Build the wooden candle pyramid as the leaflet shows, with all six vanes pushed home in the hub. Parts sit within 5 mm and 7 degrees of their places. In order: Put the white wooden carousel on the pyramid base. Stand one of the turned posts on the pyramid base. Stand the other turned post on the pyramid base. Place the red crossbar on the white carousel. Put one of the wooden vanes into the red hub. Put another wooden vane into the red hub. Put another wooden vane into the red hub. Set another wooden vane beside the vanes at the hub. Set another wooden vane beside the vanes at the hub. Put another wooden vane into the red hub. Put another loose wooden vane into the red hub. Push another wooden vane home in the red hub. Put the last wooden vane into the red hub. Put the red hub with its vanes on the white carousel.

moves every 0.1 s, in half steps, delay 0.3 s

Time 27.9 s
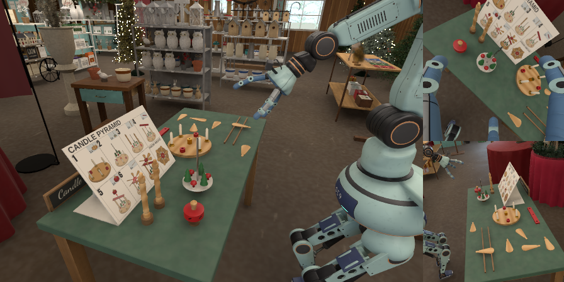C528 R536565431432573503500496600142t500418647i571541647m429541647e658484425

hold
R500506500
R500520500e500518500
R500534500e500536500
R503546499e498544499
R500552500e493540500
R497550501e493540500
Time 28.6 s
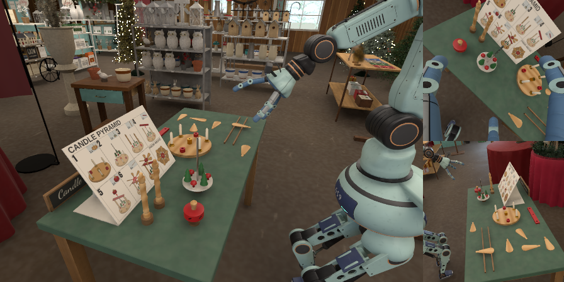C528 R536567431432573503500496600142t500418647i571541647m429541647e658485425

R497542501e498540499
R500538500e500540500
R502532501e504540501
R500518500e508534498
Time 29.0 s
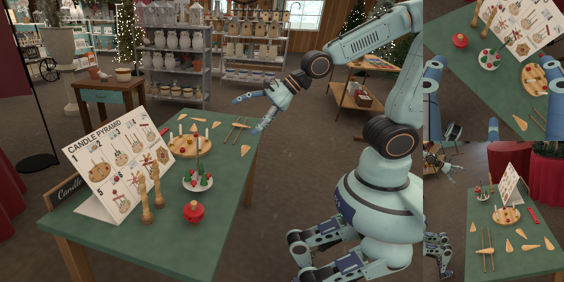C528 R536579431432573503500496600142t500418647i571541647m429541647e657494425

hold
hold
R500500500
hold
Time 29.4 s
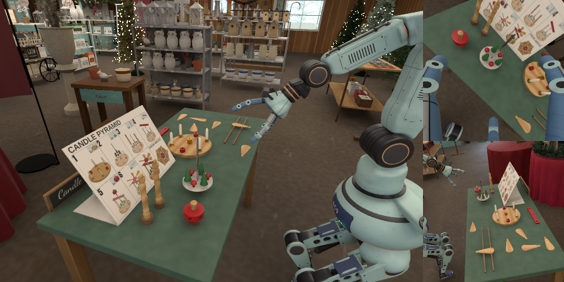C528 R536585431432573503500496600142t500418647i571541647m429541647e658503425

hold
B502499500
B507495499
B515489499
B522483499
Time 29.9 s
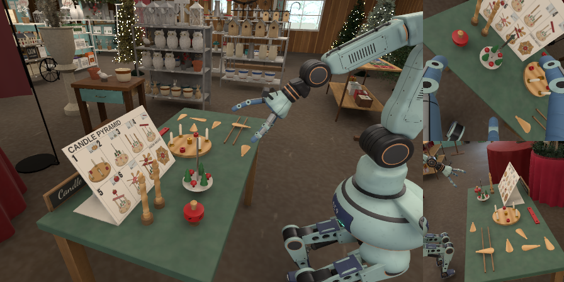C528 R536584431432573503500496600142t500418647i571541647m429541647e658503425

B529479498
B534475497
B540471497
B543468497
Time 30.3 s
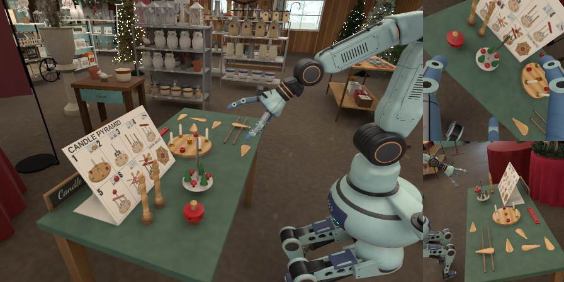C528 R531584436432573503500496600142t500418647i571541647m429541647e652503430

B547465497
B549464497
B550463497
B549464496
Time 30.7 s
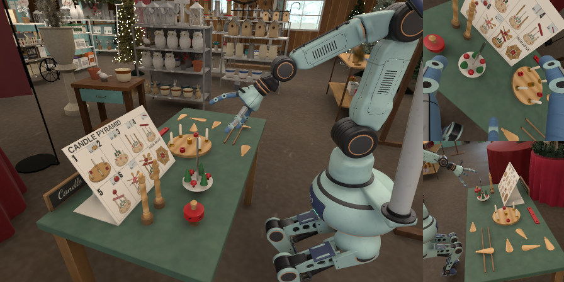C528 R514584449432573504501496600142t500418647i571541647m429541647e636503442

B548464496
B546466497
B543469498
B538472497
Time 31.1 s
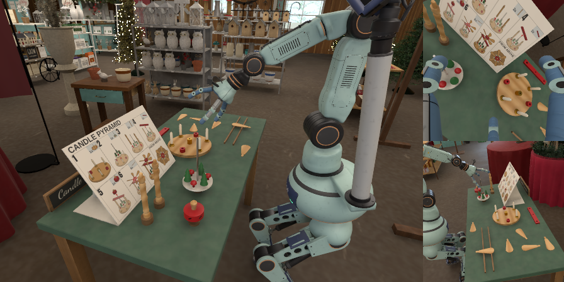C528 R493585467432573504502496600142t500418647i571541647m429541647e615503458

B532476497
B527480498
B520485499
B513490499
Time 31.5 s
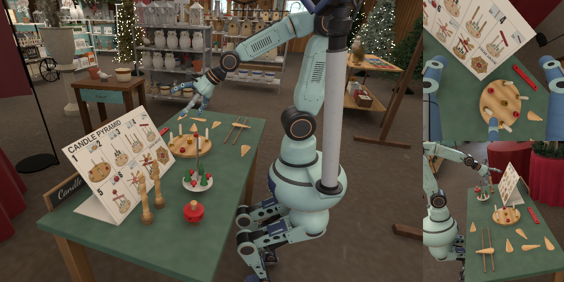C528 R474585482432573505503496600142t500418647i571541647m429541647e596503472

B506496500
hold
hold
hold
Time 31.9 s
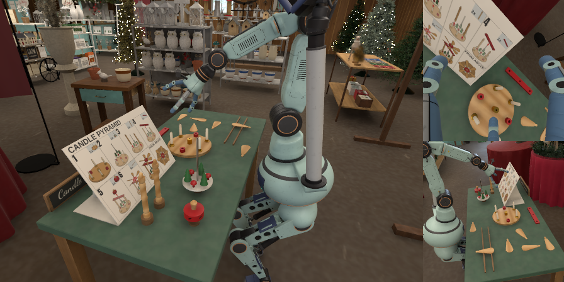C528 R465585490432573505503496600142t500418647i571541647m429541647e587503480

hold
hold
hold
R506500487502496494500t500509500i492495500m508495500
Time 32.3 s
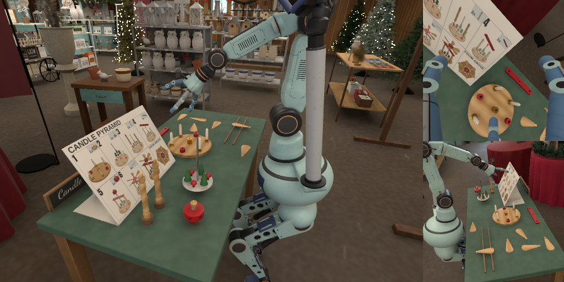C528 R466585490432573505503496600142t500418647i571541647m429541647e587503480

R512502472505490489500t500512500i490494500m510494500
R522502450507482486500t500511500i490495500m510495500
R531504432509474487500t500508499i491495499m509495499
R539506420507466493500t500506500i491495500m509495500
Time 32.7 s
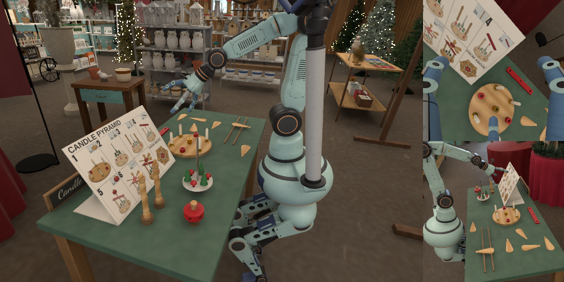C528 R466585488434575504501495600137t500423647i566538647m434538647e587503480

R540506414506464499500t500505500i491494500m509494500
R543506411504464501500t500506500i490494500m510494500
R542508408506462499500t500507500i490494500m510494500
R539510413507464493500t500508500i490495500m510495500
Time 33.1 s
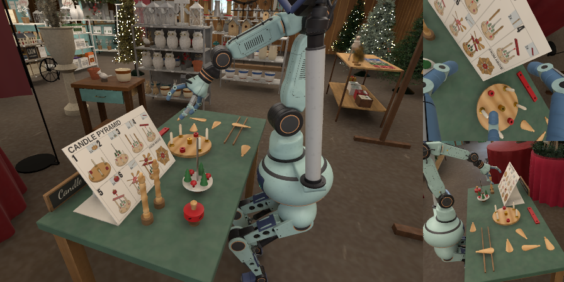C528 R472586476439579498483490598114t500434647i556532647m444532647e591503485

R536510421509468487500t500508500i490494500m510494500
R527510434512474479500t500508500i490494500m510494500
R519508450512482472500t500508500i490494500m510494500
R513508458512486467500t500509500i489494500m511494500
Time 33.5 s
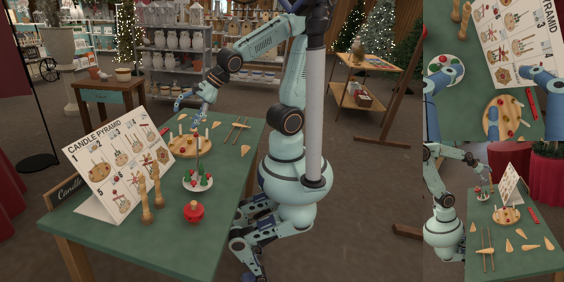C528 R482587455444582486455485588089t500443647i543525647m457525647e593504493

R511508466512486467500t500511500i489494500m511494500
R510510471515488467500t500512500i490494500m510494500
R508512474515490467500t500512500i495497500m505497500
R507514476512490467500t500512500i496498500m504498500
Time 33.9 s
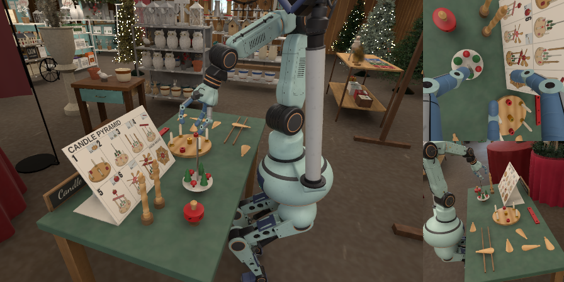C528 R487589444464592488441487580063t500453647i531518647m469518647e583504494

R504520479511492466500t500506499i498499499m502499499
R504546483509494472500t500508497i487493495m513493495
R503570488508496481500t500505500i499499500m501499500
R503576495t500503501
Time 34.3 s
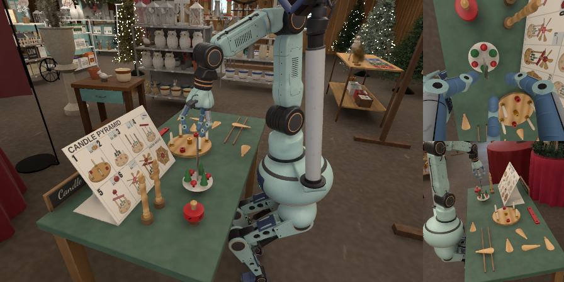C528 R490592439488599496433495574042t500468647i524514647m476514647e569504487

R501570498499498497500t500501501i505503502m495503502
R499560502
R499554502t500501500
R502548501
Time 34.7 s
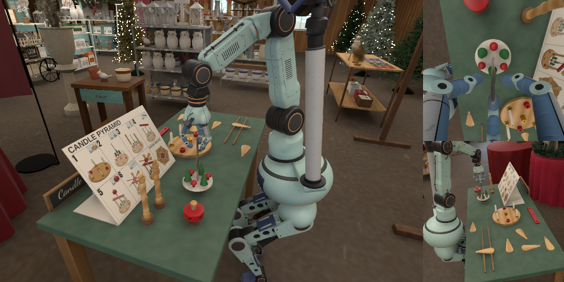C528 R491606437500600501430500572034t500473646i521512646m479512646e557506480

R500538500
R500522500
R500508500
hold
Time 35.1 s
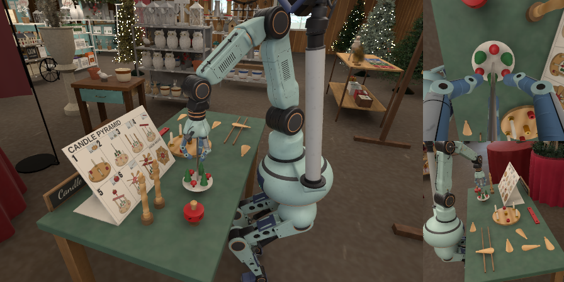C528 R491618437501600500430500571036t500474646i522513647m478513647e552507477

hold
R500502500t500505500i496498500m504497500
R503506499
R502508501t500505500i496497500m504498500
R500506500t500505500i496497500m505498500
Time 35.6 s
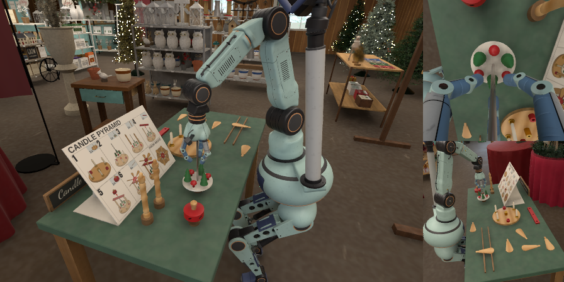C528 R491620437500600500430500571036t500474646i522513647m478513647e551508476

R500504500t500502500i498499500m502499500
Rt500503499i495497498m505497498
Rt500504500i496498500m504497500
Ri496498500
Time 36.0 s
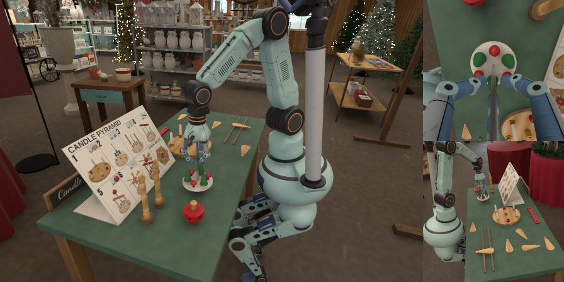C528 R491621437500600500430500571023t500481646i517510647m483510647e550508476

Rt500504501m503498501
Rt500504500i496498500m504498500
Rt500505500i496498500m505498500
Rt500505500i496498500m505497500
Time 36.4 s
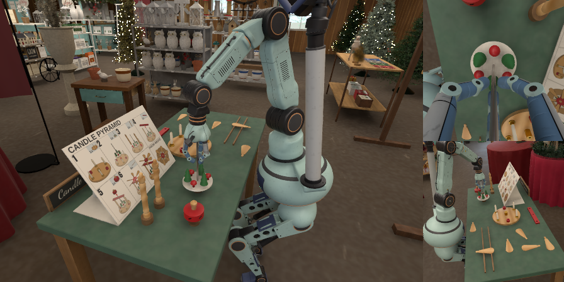C528 R491621437500600500430500571015t500485646i513508646m487507647e550508476

Rt500505500i496498500m505497500
Rt500500499i496497500m500500499
Rt500503498i496498498m505497497
Rt500507496i492495495m510494494
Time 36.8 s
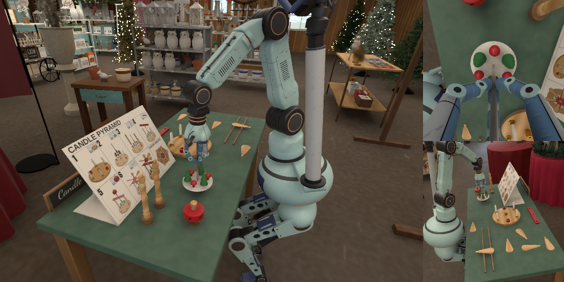C528 R491621437500600500430500571006t500490647i510506647m491506647e550508476

Rt500511494i487493491m515491491
Rt500511495
hold
hold
R500480500
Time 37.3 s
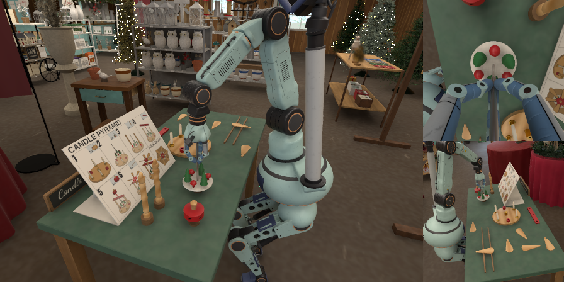C528 R491621437500600500430500571003t500491646i508505646m491505647e550508476

R500456500
R500442500t500507496i491495494m510494494
R499434502m511494493
R498426511t500508495i489494493m513493492
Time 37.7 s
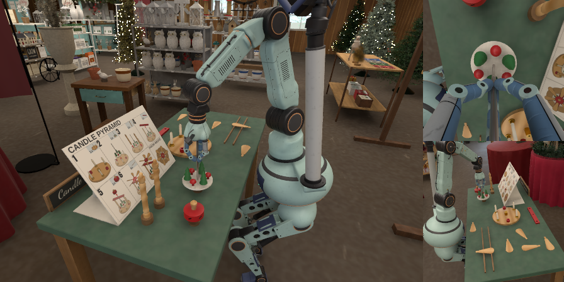C528 R491618437500600500430500571003t500491646i508505646m492505647e551508476

R496424528t500509495i488493492m514492492
R491452561t500510495i487493492m514492491
R483480590
R482496603
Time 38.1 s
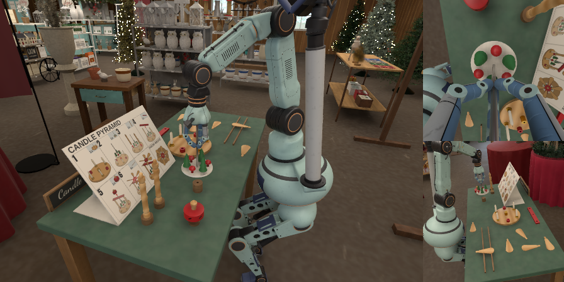C528 R491603439500600500430500571003t500491646i509505646m492505647e557506480

R482500606
R482502606502498501500
R482502606
R482502606
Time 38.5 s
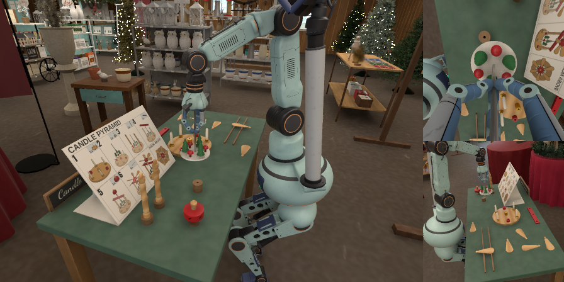C528 R488599455500600499430501571003t500491646i509505646m492505647e564504483

R480502607
R481502605504498501500
R482502606
R482502606
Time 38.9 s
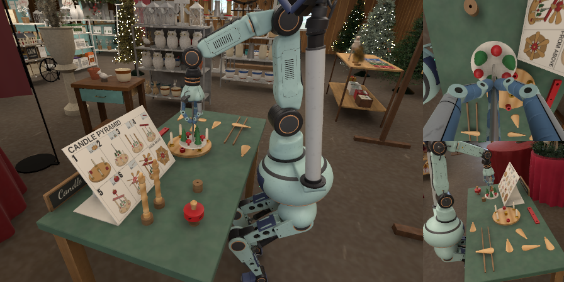C528 R483599480500600499429501571003t500491646i509505646m492505647e565504482

R481504605
R481504600
R483502594
R487502578
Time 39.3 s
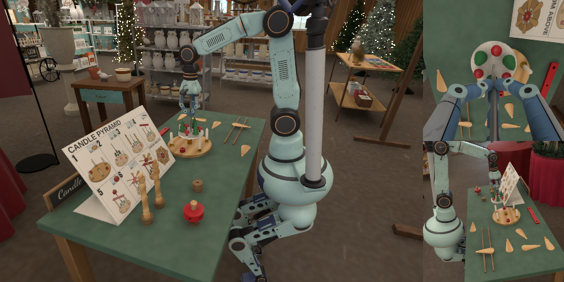C528 R479599503500600499429500570003t500491646i509505646m492505647e559505483

R491508554
R494518527
R498528511
R501532503
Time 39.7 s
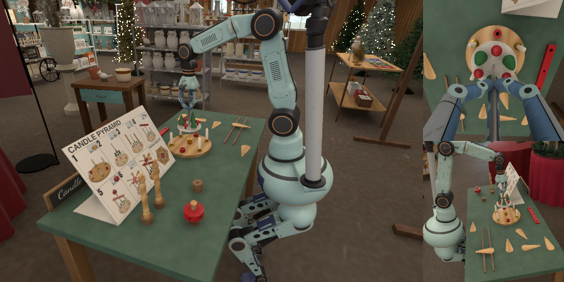C528 R476600521500600500429500570003t500491646i509505646m492505647e551508487

R500528500
R499516497
R501506498
hold
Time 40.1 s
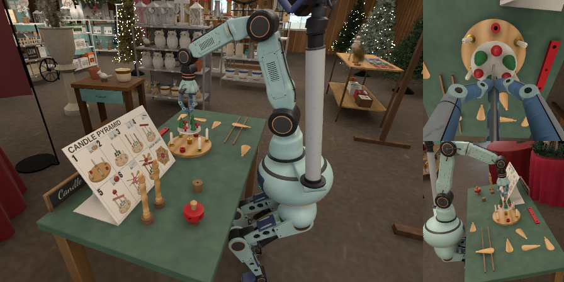C528 R476606524500600500429500570003t500491646i509505646m492505647e548509489

hold
R499502502500494500500
R499504502498490499500
R499506502498490499500
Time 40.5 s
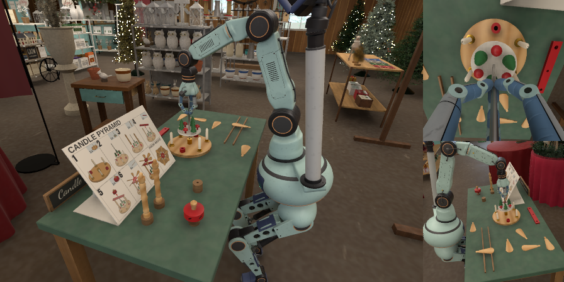C528 R476607524500600500429499570003t500491646i508505646m492505647e547509489

R499506502500492500500
R500506500
R500508500
R500510500
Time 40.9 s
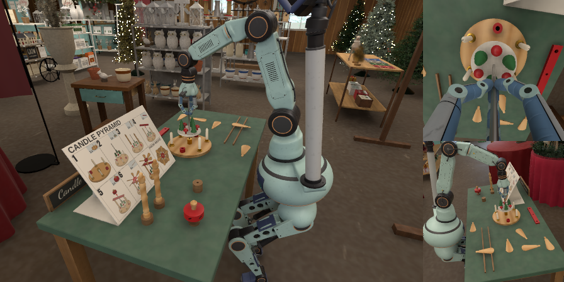C528 R475608524500600500425500566003t500491646i508505646m492505647e547509489

R500510500
hold
hold
hold
